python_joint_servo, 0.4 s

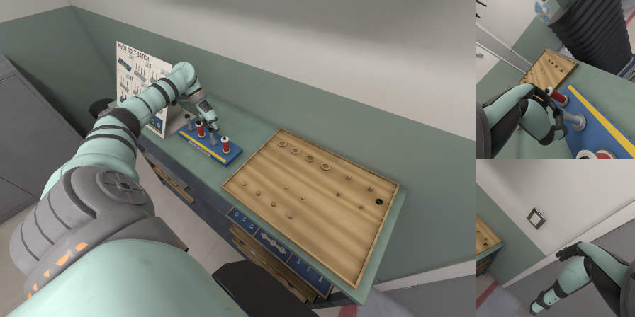R joints 104 99 -51 105 140 -117 75, 407 -351 507, 0 0 -100, 100 0 0, 81, tips 13 -10 103, 18 89 104, 3 90 105. L joints 33 68 -20 58 147 -118 -64, 431 497 89, 1 0 -100, 3 100 0, 6, tips 15 -26 90, 15 -51 91, 6 -38 52. Torso joints 279. Base. Head 40 47. Camera 100 52 582, 45 44 -77, 64 -76 -6
right.servo_j([1.810, 1.729, -0.894, 1.841, 2.438, -2.043, 1.303])
right.gripper.move(0.081)
right.move_thumb(0.013, -0.010, 0.103)
right.move_index(0.018, 0.089, 0.104)
right.move_middle(0.003, 0.090, 0.105)
left.servo_j([0.571, 1.193, -0.347, 1.021, 2.562, -2.060, -1.121])
left.gripper.move(0.006)
left.move_thumb(0.015, -0.026, 0.090)
left.move_index(0.015, -0.051, 0.091)
left.move_middle(0.006, -0.038, 0.052)
torso.move(0.279)
base.move(0.000, 0.000, 0.000)
head.move(0.701, 0.819)

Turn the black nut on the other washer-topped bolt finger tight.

right.servo_j([1.809, 1.730, -0.894, 1.840, 2.438, -2.042, 1.302])
left.servo_j([0.580, 1.190, -0.355, 1.012, 2.568, -2.073, -1.114])
left.gripper.move(0.000)
left.move_thumb(0.015, -0.029, 0.089)
left.move_index(0.015, -0.048, 0.089)
left.move_middle(0.006, -0.037, 0.053)
